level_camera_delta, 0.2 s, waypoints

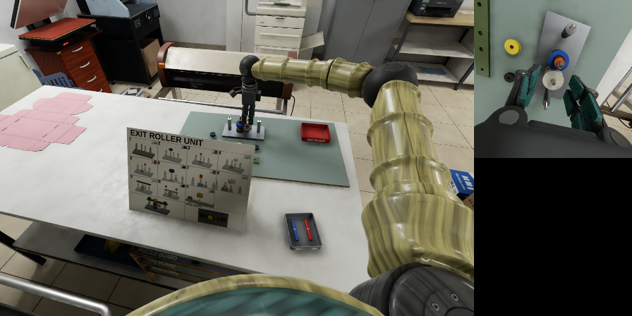R 52 613 859, 0 100 0, 14 0 99, 55. Base. Head -24 46. Camera 720, 0 72 70, 100 0 0

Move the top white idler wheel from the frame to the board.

R500513500500500500500 B500500500 E500500
